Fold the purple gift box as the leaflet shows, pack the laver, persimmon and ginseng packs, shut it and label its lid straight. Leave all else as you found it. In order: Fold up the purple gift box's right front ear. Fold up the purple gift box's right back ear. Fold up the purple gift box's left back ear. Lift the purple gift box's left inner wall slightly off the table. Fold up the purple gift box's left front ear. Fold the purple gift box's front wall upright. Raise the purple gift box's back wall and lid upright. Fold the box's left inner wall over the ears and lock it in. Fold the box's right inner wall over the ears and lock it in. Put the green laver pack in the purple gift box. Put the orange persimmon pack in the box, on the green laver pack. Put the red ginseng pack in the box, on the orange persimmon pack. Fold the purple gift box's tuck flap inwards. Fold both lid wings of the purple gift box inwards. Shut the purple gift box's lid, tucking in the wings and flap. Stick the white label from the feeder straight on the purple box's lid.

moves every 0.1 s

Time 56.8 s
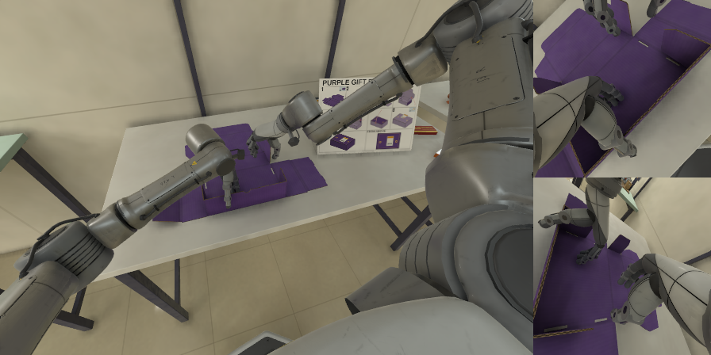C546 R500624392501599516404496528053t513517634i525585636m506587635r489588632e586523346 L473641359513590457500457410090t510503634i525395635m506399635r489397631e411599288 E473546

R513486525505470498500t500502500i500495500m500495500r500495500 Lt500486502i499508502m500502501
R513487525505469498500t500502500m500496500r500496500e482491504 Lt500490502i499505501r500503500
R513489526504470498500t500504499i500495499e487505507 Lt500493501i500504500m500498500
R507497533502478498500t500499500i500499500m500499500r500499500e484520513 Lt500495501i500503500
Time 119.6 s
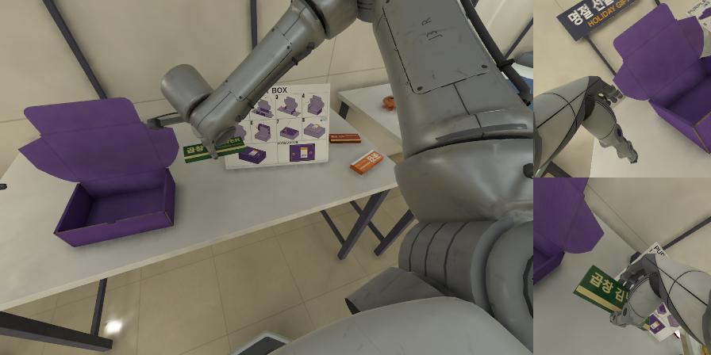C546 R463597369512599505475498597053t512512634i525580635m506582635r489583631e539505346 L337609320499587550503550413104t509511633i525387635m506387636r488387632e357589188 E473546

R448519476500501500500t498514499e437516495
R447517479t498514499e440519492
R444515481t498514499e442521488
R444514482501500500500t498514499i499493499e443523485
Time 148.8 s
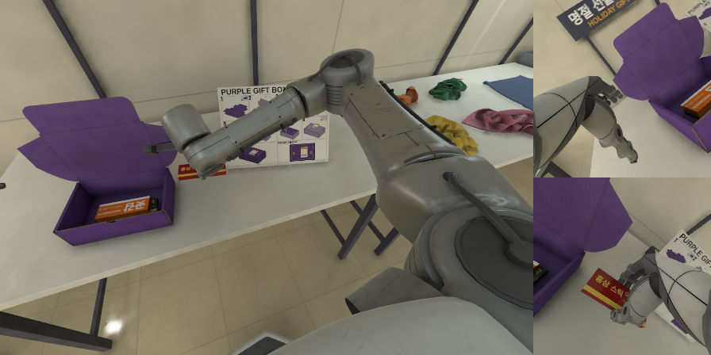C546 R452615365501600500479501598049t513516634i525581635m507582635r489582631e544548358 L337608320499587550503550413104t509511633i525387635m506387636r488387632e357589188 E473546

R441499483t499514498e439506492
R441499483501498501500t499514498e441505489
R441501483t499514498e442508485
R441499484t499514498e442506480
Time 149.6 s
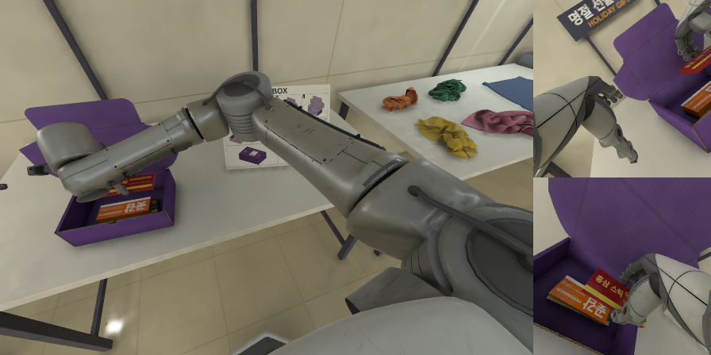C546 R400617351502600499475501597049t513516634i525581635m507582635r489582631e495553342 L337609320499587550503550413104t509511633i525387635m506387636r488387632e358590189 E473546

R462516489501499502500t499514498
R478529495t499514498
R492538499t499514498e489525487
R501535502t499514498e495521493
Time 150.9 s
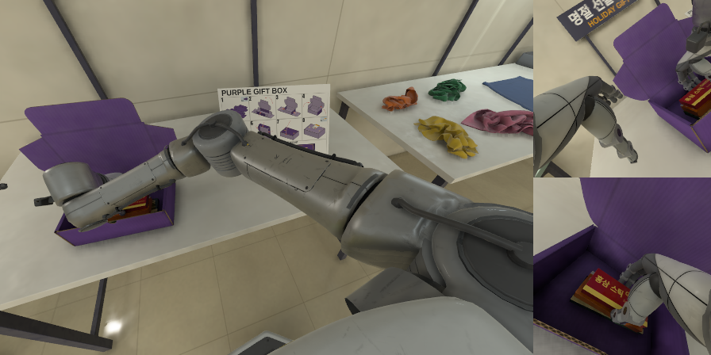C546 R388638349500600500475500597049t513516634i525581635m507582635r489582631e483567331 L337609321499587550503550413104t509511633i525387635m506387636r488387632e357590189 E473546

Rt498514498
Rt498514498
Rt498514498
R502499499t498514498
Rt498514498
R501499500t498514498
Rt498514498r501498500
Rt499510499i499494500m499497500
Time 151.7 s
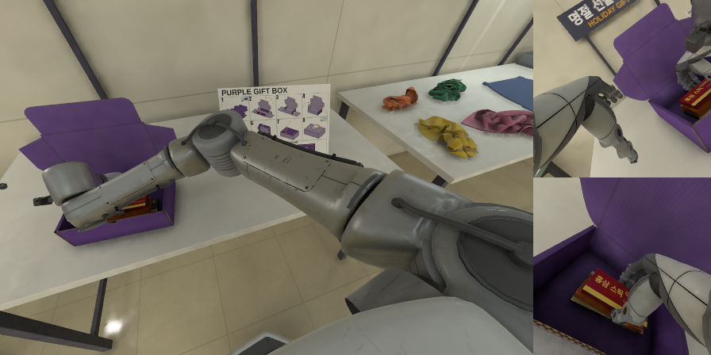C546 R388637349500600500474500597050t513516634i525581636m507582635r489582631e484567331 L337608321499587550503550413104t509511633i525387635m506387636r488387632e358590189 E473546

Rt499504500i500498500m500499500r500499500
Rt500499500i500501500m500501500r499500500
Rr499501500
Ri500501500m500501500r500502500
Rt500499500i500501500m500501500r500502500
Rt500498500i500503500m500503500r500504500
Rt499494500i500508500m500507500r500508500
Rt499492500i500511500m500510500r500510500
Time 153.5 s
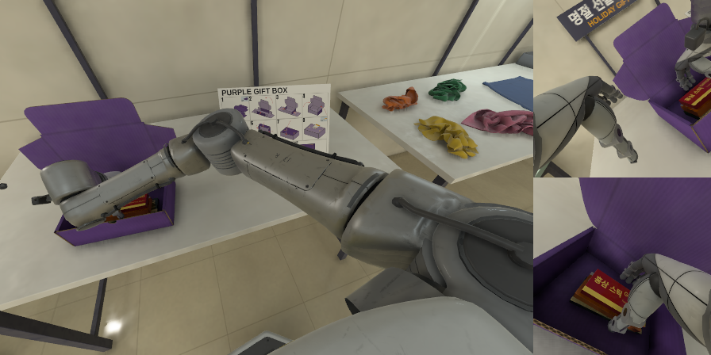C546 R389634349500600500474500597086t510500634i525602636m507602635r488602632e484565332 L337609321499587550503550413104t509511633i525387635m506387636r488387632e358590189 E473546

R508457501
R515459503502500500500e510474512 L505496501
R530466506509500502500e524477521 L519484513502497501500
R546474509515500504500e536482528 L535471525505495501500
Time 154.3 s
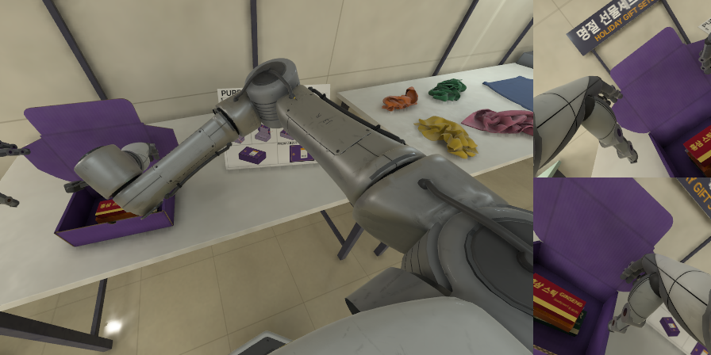C546 R419610356491594532476466591086t510500634i525602636m507602635r488602631e510550350 L358591336492581558511558419104t509511633i525387635m506387636r488387632e362605208 E473546

R563488513519500504500e543495516 L544465531506494502500
R563487514518501504500e543495514 L543464532506494502500
R563488513518501504500e541495511 L539468533506494501500
R559491512518501504500e538496509 L530476533505495501500
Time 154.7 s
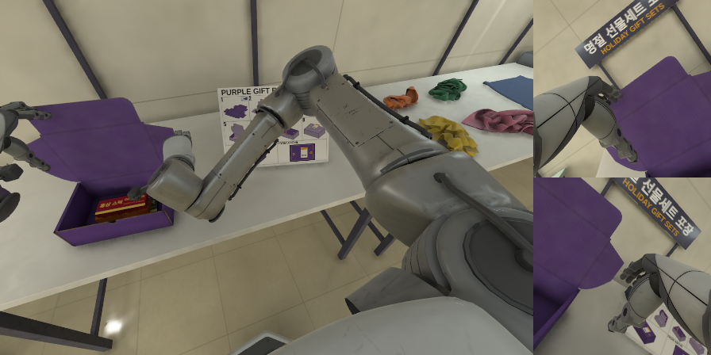C546 R445604363485581557479441578086t510500634i525602636m507602635r488602631e529547356 L375576350485576563518565426104t509511633i525387635m506387636r488387632e369609233 E473546

R537494507511500503500 L511488535504498501500
R513498503 L493500537503499501500
R501500500501501499500 L482507537503500501500
L481509535503500501500
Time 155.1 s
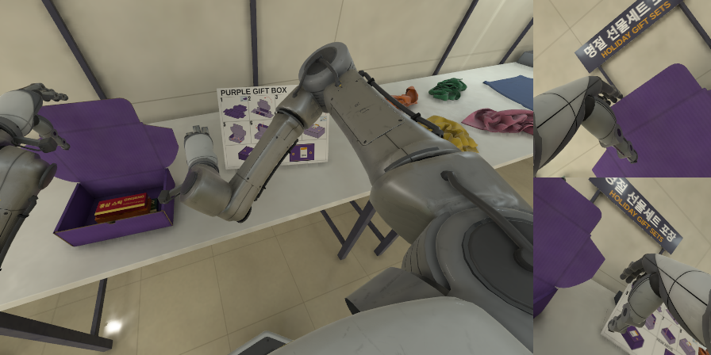C546 R454603365482574564481433572086t510500634i525602636m507602635r488602631e535547357 L374575366482573566519568429104t509511633i525387635m506387636r488387632e374608246 E473546

L488506521
L497501506
hold
L500499498
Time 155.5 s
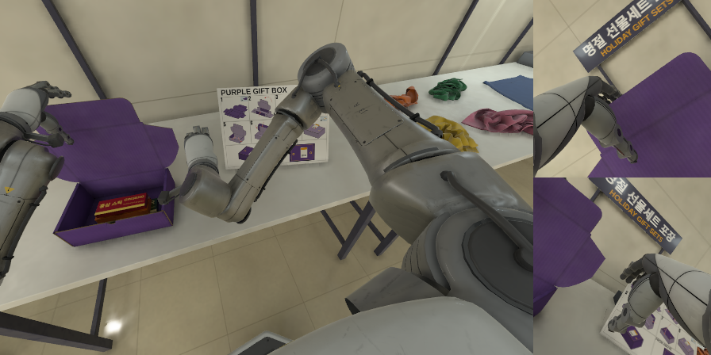C546 R454603365483574565481433572086t510500634i525602636m507602635r488602631e534547357 L372576372482572567518569430104t509511633i525387635m506387636r488387632e376608249 E473546

hold
hold
hold
R501499500
hold
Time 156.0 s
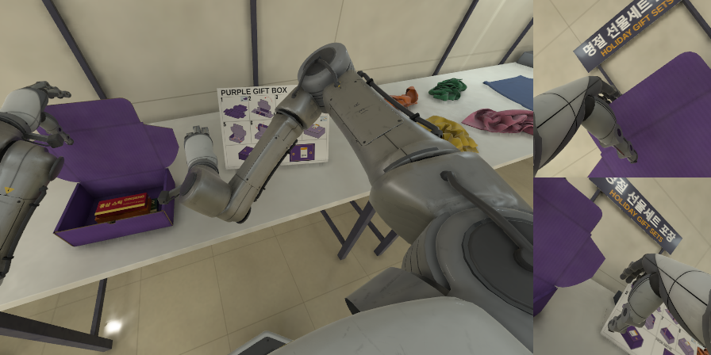C546 R454603365483574565481433572086t510500634i525602636m507602635r488602631e535547357 L371576372482572567518570431104t509511633i525387635m506387636r488387632e376608249 E473546

hold
hold
L501510500501500500500
L501519500503500501500
L501520501506500502500
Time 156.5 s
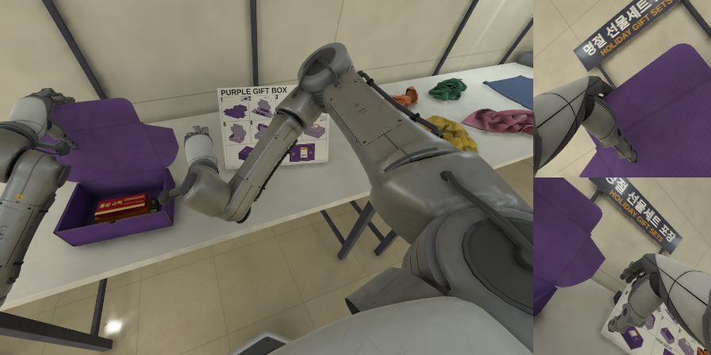C546 R454603365483574565481433572086t510500634i525602636m507602635r488602631e535547357 L371581372481570569518572433104t509511633i525387635m506387636r488387632e378611248 E473546

L500514502510500503500
L500511502514500504500
L500509501517500504500i500503501
L501509496518500505500
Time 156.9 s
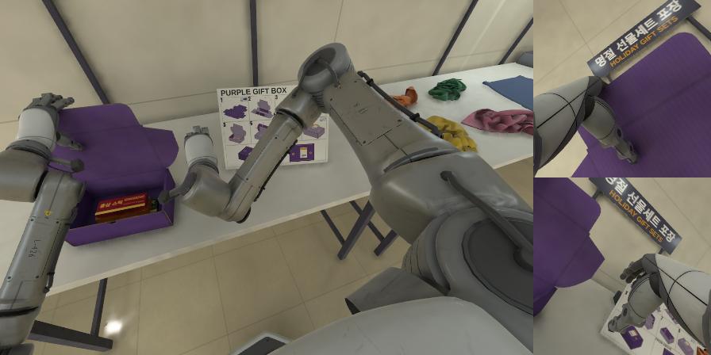C546 R454603365483574565481433572086t510500634i525602636m507602635r488602631e534547358 L371582373479553582514585449104t509512632i525385634m506387636r488387632e387623246 E473546

L503511491518500506500i500504502
L503514488519500506500t500498501
L502519488519500505500i500506502
L503523488515499504500i500506502
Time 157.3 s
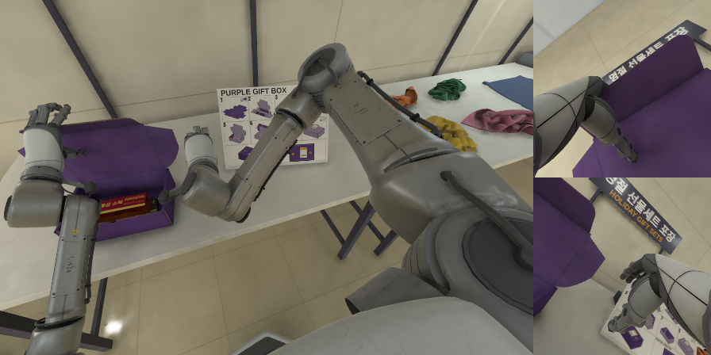C546 R453603366483574565481433572086t510500634i525602636m507602635r488602631e534547358 L373586368477530593508595471104t509510633i525389635m506387636r488387632e405636243 E473546

L503520487510499504500
R501499499 L503503488505499502500
L503486491501499501500i500499500
L504477487499500500500
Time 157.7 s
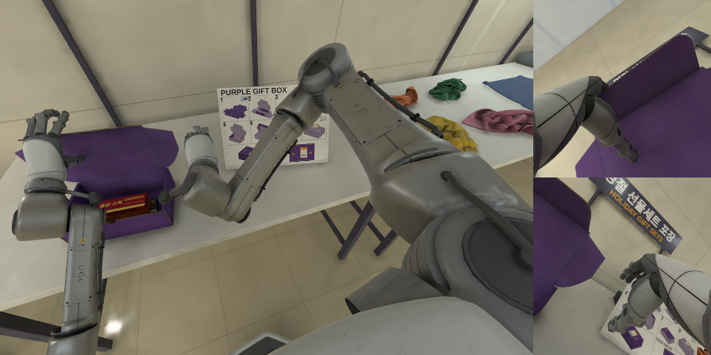C546 R454603365483574565481433572086t510500634i525602636m507602635r488602631e535547357 L374585363475525594506597476104t509510633i525391636m506387636r488387632e412640240 E473546

L505480482498500500500i500498499
L505494482498500500500i500498499
L504510486i500498499
L504519488i500498500
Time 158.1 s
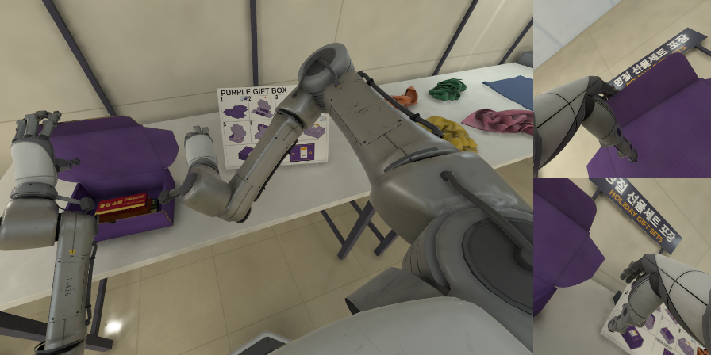C546 R454603365483574565481433572086t510500634i525602636m507602635r488602631e535547358 L375585357475527593507596473104t509510633i525386634m506387636r488387632e408641234 E473546

L504522488500500500500
L504524487499500499500
L504524485497500499500i500506502
L504522484494500499500i500507503
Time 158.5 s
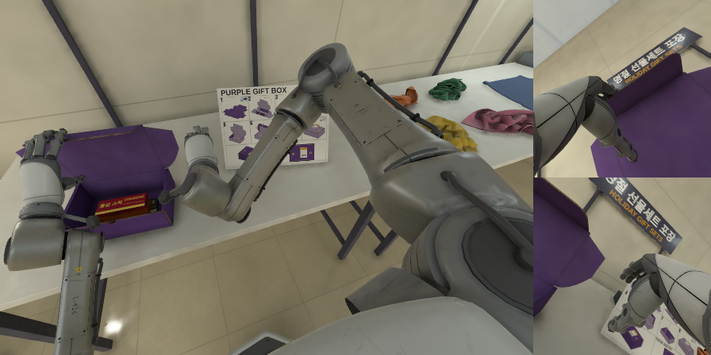C546 R454603365483574565481433572086t510500634i525602636m507602635r488602631e534547358 L377594351476530592508595471104t509510633i525384633m506387636r488387632e413645226 E473546

L504520483490500498500i500508503
L504515485486500496500
L503511488483500495500i500506502
L502510493481500495500
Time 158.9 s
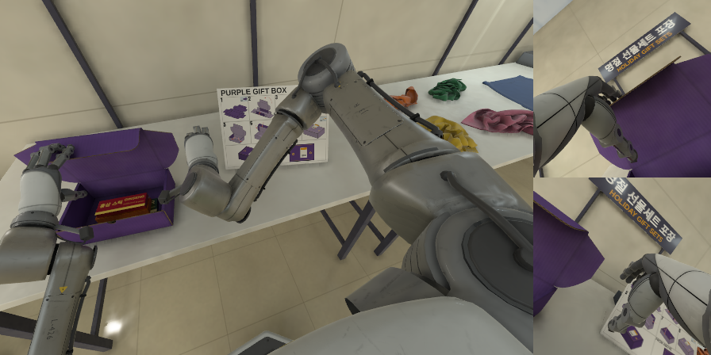C546 R454603366483574565481433572086t510500634i525602636m507602635r488602631e534547358 L378600345477546586512589456104t509510633i525387635m506385635r488387632e403642216 E473546

L501511498480500495500m501503500
L499512504480500495500
L498512508481500495500m501505501e460469510
L498507506488501497500m500506501e474478509
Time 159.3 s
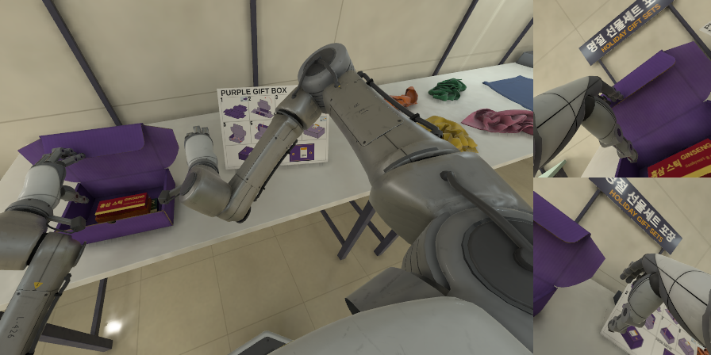C546 R454603366483574565481433572086t510500634i525602636m507602635r488602631e535547358 L378606346481570569518571432104t509510633i525391636m507385635r488387632e386632217 E473546

L500502502495501499500e489490505
Li500499500m499506501
Li500496499
hold
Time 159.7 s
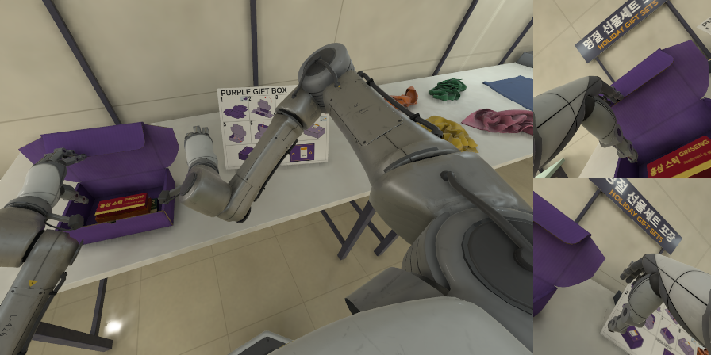C546 R454603365483574565481433572086t510500634i525602636m507602635r488602631e535547358 L378606346482571568518570431104t509510633i525390636m506388635r488387632e383629217 E473546

R500500502 L501498498500500500500t501496500i500498499m500504500r500501500
R494506516504498499500 L504486487504500501500t501493501i500504500m500506500r500505500
R488512530508495497500e498500500 L507472476508500502500i500505500r500508500
R486514537510494496500e495501499 L508461474507500502500t501495500i500505500m500506500r500504500
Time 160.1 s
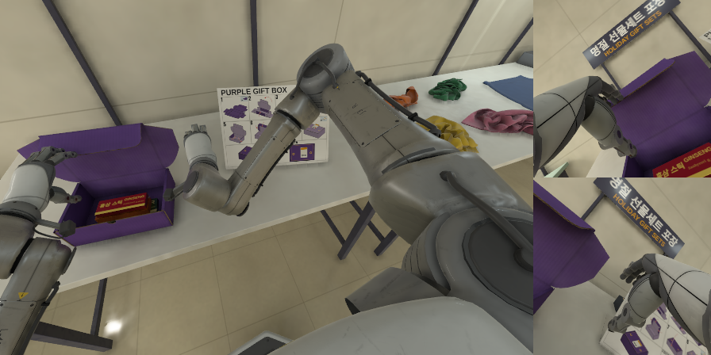C546 R451606372483571568477430567086t510500634i525602636m507602635r488602631e534547357 L380600341481567572517574435095t510504634i525393635m506392635r488392632e384630213 E473546

R485514538510494496500e494505499 L503458479504500501500t501496500i500505500m500506500r500504500
R485515538509494497500e493507499 L486471488502501502500t500495501i500503501m500502501r500504500
R486515539509494497500e492507499 L466491496502503504500t500491501i500506501m500504501
R486515539510494497500e491511499 L450505500502504506500t500500499i500501500m500501500r501500500
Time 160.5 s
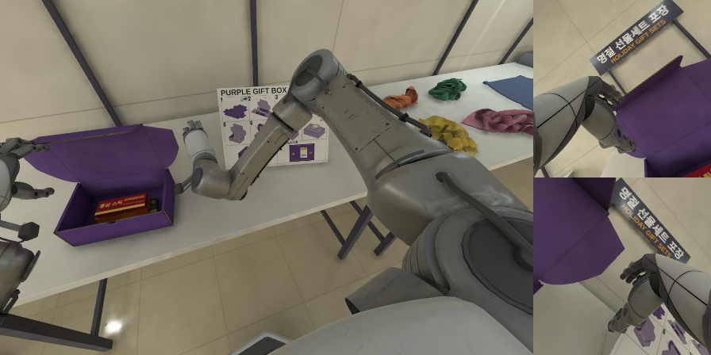C546 R444613392481561577467422553086t510500634i525602636m507602635r488602631e531549357 L371590336480563575512578438080t511495635i525400636m506398636r488397632e377624208 E473546

R486514535509495497500e489513498 L443512501502504507500t500496500i500502500m500502500r501500500e490489487
R492509522505497498500 L441515502502504507500t499505499i500498499m500500499e480477484
R498502507502498499500 L441516503502504506500r500501500e474468486
L441515503502505507500m500499500e476467494
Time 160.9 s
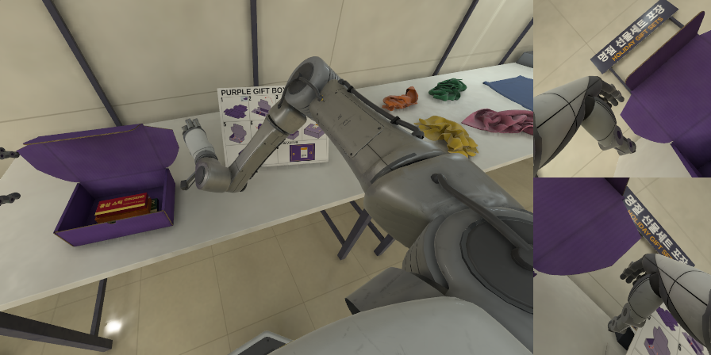C546 R441616399479556580463420546086t510500634i525602636m507602635r488602631e529552356 L348595337479560578501579439084t511498634i525399635m506399635r489397632e368613200 E473546

L443515504502504507500
R501499500500500501500 L450514510501503506500
L460516518501503504500
L474516526
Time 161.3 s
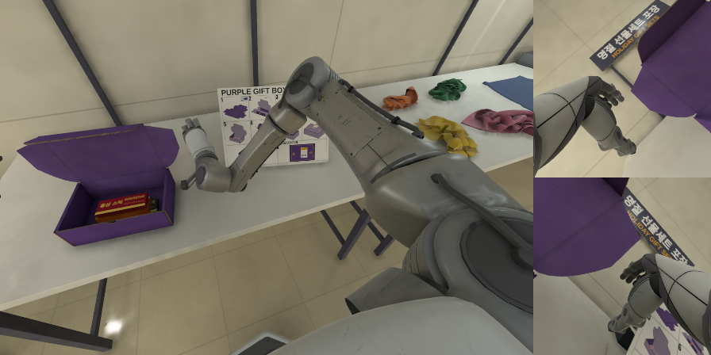C546 R441615400479556580463419546086t510500634i525602636m507602635r488602631e529552357 L326603342480556580491581441086t510500634i525398635m506398635r489398632e361602205 E473546

L486516531500500501500
L493517536
L496517539
L497518540
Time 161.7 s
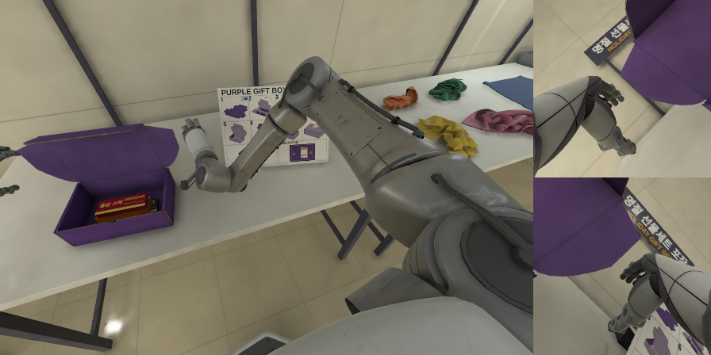C546 R441615399479556580463419546086t510500634i525602636m507602635r488602631e529552356 L320611359480556581490581442086t510500634i525398635m506398635r489398632e362601222 E473546

L498517537
L500509523
L502501508
hold
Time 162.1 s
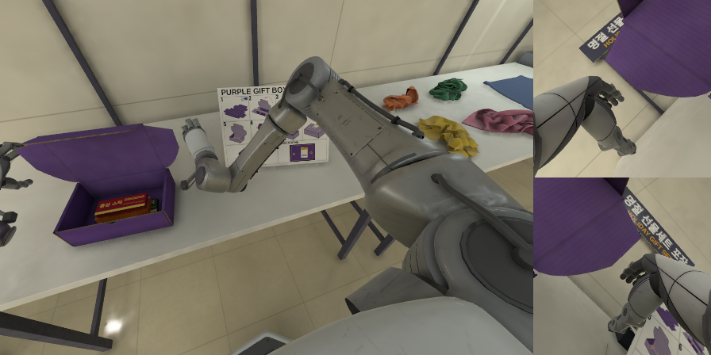C546 R441615399479556580463419546086t510500634i525602636m507602635r488602631e529552356 L319615367479556580490581442086t510500634i525398635m506398635r489398632e365600234 E473546

L503499499
hold
hold
R502500500 L503499500
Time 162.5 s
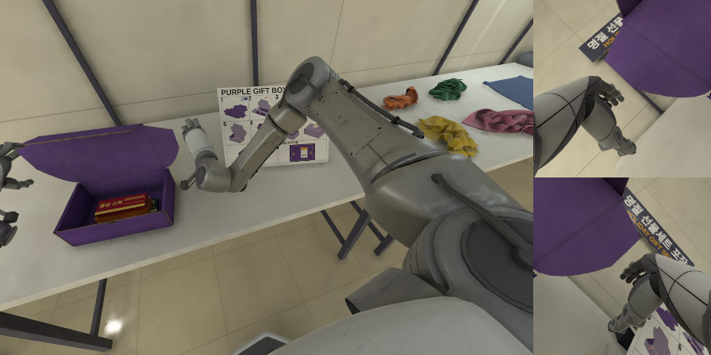C546 R441615399479556580463419546086t510500634i525602636m507602635r488602631e529552356 L319615367479556580491580441086t510500634i525398635m506398635r489398632e365601234 E473546

L504498500
R502499500
R502499500
hold
hold
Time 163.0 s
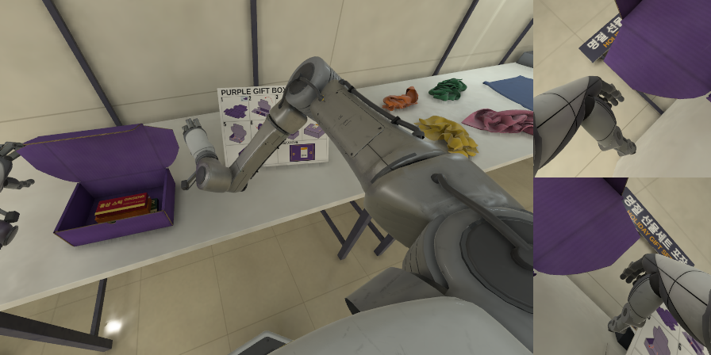C546 R441615399479556580463419546086t510500634i525602636m507602635r488602631e529552356 L320615367479556580491581441086t510500634i525398635m506398635r489398632e365601234 E473546

R495499501 L506499505
R489499502 L511499509
R488500498 L514499506
R490500492 L515499498
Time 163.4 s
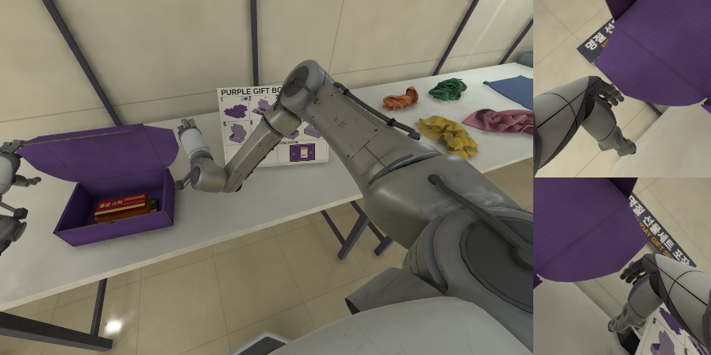C546 R436616399479556580463420546086t510500634i525602636m507602635r488602631e526553355 L324616370479556580491580441086t510500634i525398635m506398635r489398632e367602236 E473546

R495498486e490502498 L515498491
R500498482e492499498 L512498486
R501499480 L511498483
R500499480 L513499483
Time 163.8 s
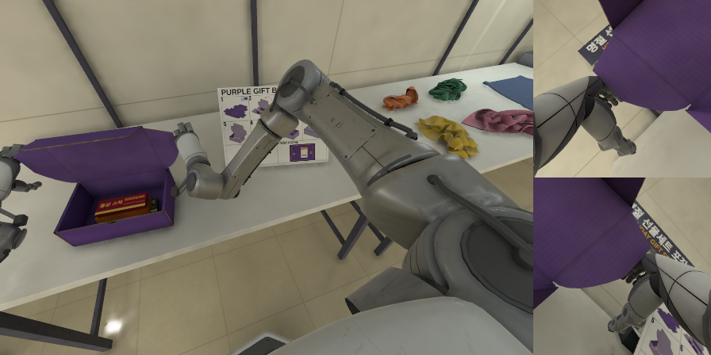C546 R436615393478556580463419546086t510500634i524602636m507602635r488602631e524553355 L327615365480556580491581441086t510500634i525398635m506398635r489398632e367607229 E473546

R497500477i501500500 L517499484
R492500475 L522499485
R487499475e481506494 L525499486
R484500476e476506492 L527499488
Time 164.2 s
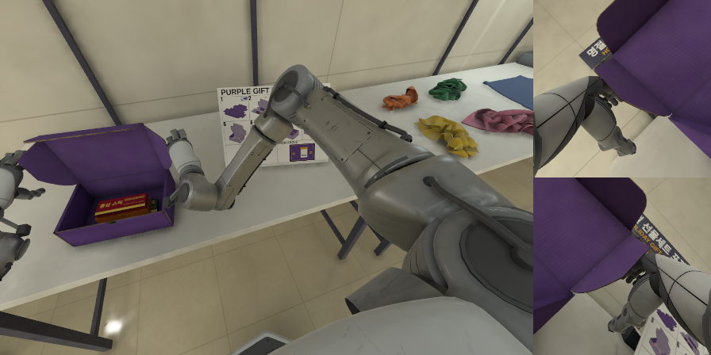C546 R432615383477556580464419546086t510500634i525602636m507602635r488602631e520555354 L336615358480556580491581442086t510500634i524398635m506398635r489398632e369612221 E473546

R482500480e478506492 L526500493
R482500485i500500499e480505492 L524500497i501500500
R483500489e480507492 L523500500
R486499493e484503493 L518499501
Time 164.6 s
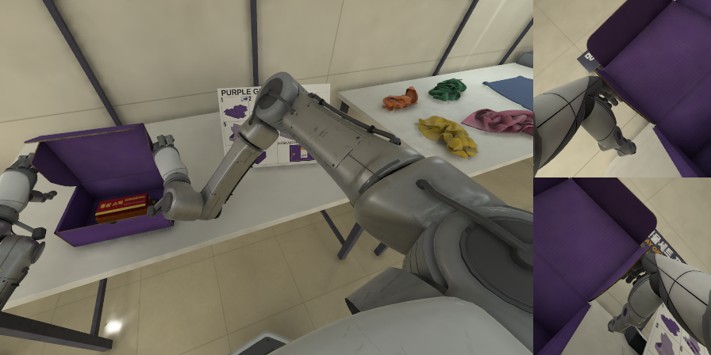C546 R424616377478556580463419546086t510500634i525601635m507602635r488602631e513557351 L345616356480556580491581441086t510500634i525398635m506398635r489398632e374619218 E473546

R499499499e495501498 L504498500i500500501
R514499505 L489498498
R528499514 L472499500
R536498522i500501501e529491511 L462498503
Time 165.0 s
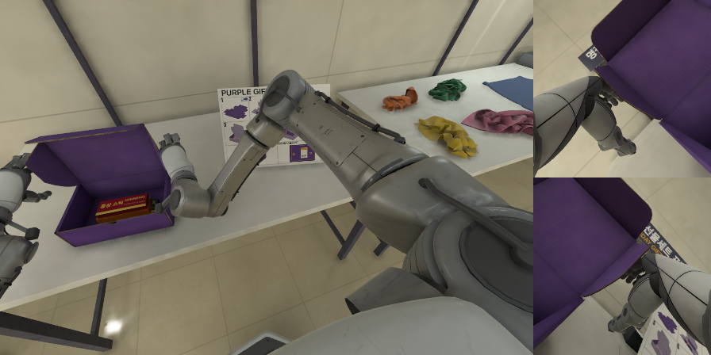C546 R431616381479556580463419546086t510500634i525602635m507602635r488602631e516557353 L338616357480556580491581442086t510500634i525398636m506398635r489398632e372617218 E473546

R533496524498498499500 L463495505498502500500
R522492519496496499500 L473491505496505500500i500500499
R507487507492492498500i500499500 L491484502492508499500
R495482497489488497500 L508480500489512497500
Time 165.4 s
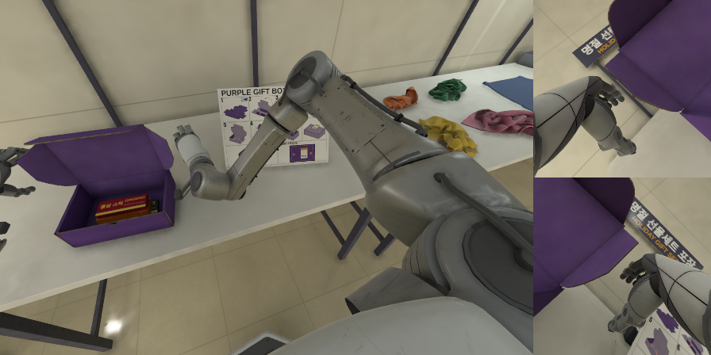C546 R437613386473563573457424549086t510500634i525602636m507602635r488602631e529550356 L330613359488562577486576436086t510500634i525398635m506398635r489398632e361598221 E473546

R489478492488486497500e517467501 L515478498488514497500
R488479492488486497500e515467499 L516479498487514497500
R488479493488486497500e515471498 L517480499487514496500
R488479494487486497500e516475498 L517479500487514496500
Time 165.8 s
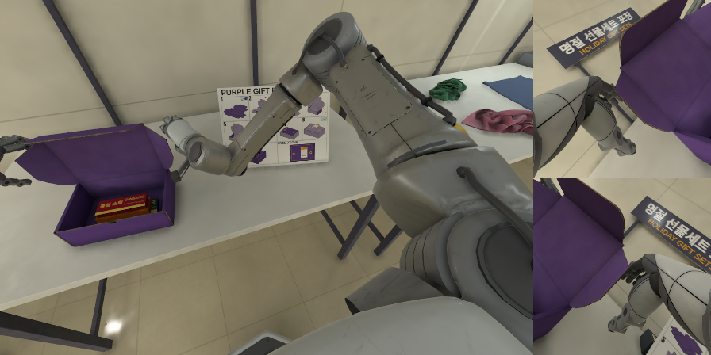C546 R431605383464576554443436551086t510500634i525602636m507602635r488602631e536535356 L337605358506575566475565428086t510500634i525398635m506398635r489398632e352568225 E473546

R488479493487486497500e515479498 L517478500487514497500
R487479493487485497500e512481497 L518479500486514497500
R487479493488485497500e509484497 L518480501486515496500
R487479493488486497500e506488497 L518480502487515496500
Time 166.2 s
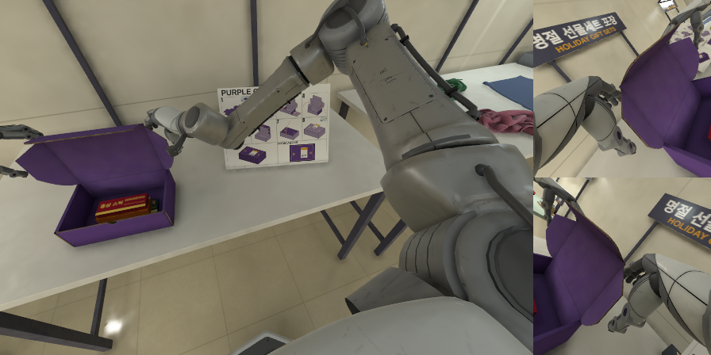C546 R426598379459585534431447549086t510500634i525602636m507602635r488602631e541526355 L343598358520584550464554423086t510500634i525398635m506398635r489398632e353549236 E473546

R486480494487486497500e503492498 L519480502487514497500
R487482494488487498500e500494498 L518482502488513497500
R493487496493492499500e499499500 L512488501492509498500
R498494498497497500500e499504501
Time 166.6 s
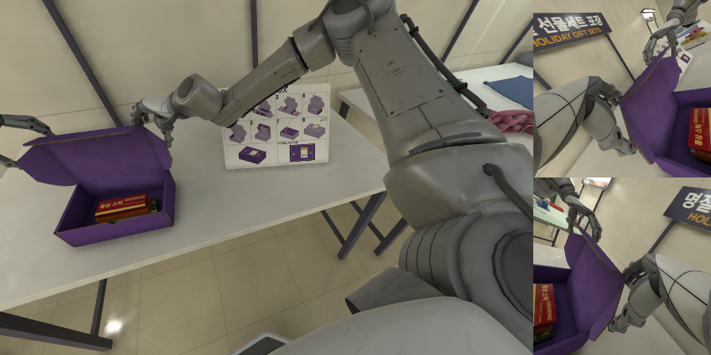C546 R420592376459590513421457544086t510500634i525602636m507602635r488602631e542522353 L349591357531590531452543423086t510500634i525398635m506398635r489398632e358543248 E473546

R501498499e498504501 L503498499
Re498504501
Rt500501500
Lt500499500
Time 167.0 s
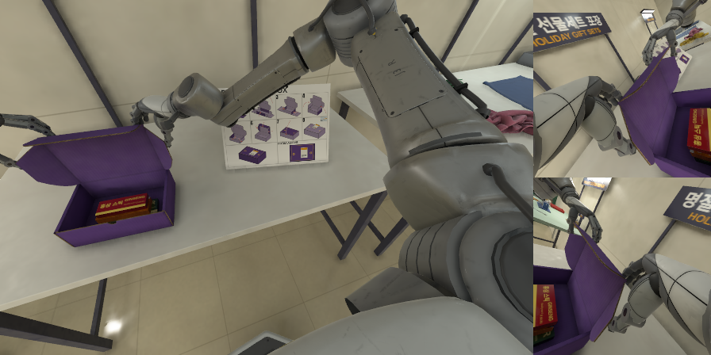C546 R420591376458590512421457544085t510500634i525602636m507602635r488602631e542522353 L349591358531590531452543423086t510500634i525398635m506398635r489398632e358542248 E473546

hold
L502499499
L502499498
R501498499 L502498497
hold
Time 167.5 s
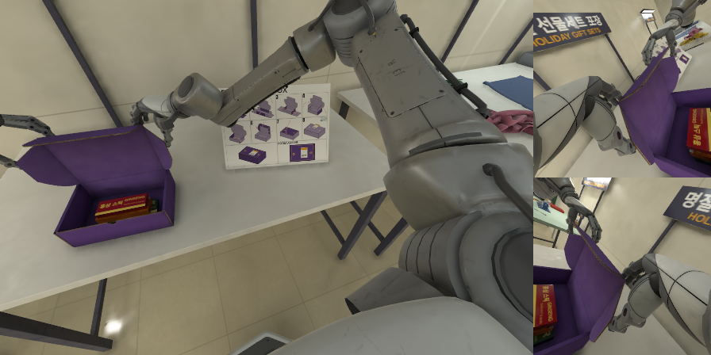C546 R420591376458590512421457544085t510501634i525602636m507602635r488602631e542522353 L349591357531590531452543423085t510499634i525398635m506398635r489398632e358542248 E473546

hold
R502499499 Lt500500501
hold
R495498497t500499500 L508498500
R484497492 L520497501
R478497489 L527497501t500500499
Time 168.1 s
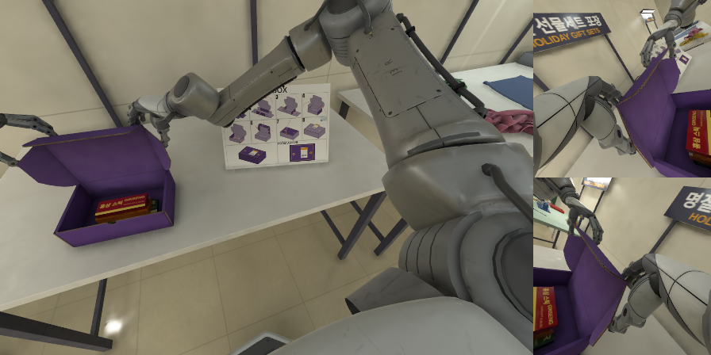C546 R417591375458590512421457544087t510499634i525602636m507602635r488602631e539521353 L353591357531590531452543423086t510500634i525398635m506398635r489398632e358541246 E473546

R479498488t500501500 L527498501
R486502487 L522501497501499500500
R494506483502500501500 L518505489502500501500t500496501i500503501m500501500r500502500
R502510478503500501500t500508501i500497500m500498500r500496500 L513510481502500501500t500491502i500506501m500503500r500506500
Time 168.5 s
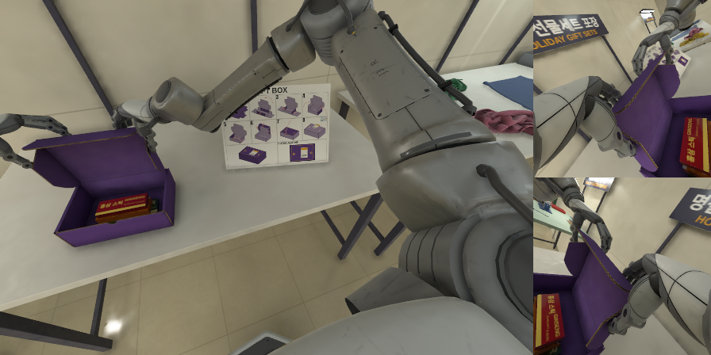C546 R410591370458590512421457544089t510497633i525602635m507602635r488602631e532521352 L361591357530590532453543423089t510503633i525398635m506398635r489398632e356538241 E473546

R506513475503500501500t500512502i500494501m500497500r500494500e496508502 L510513476503500500500t500492501m500502500
R507516474503500501500t500502500i500501500m499500500r500501500e496510502 L509516475504500500500t500493501i500503500
R507518475504500502500m500502500e495514503 L508518476504500501500t499496500
R507521476506500502500m500502500e494517504 L508519477505500501500t499498500i500502500m500501500r499502500
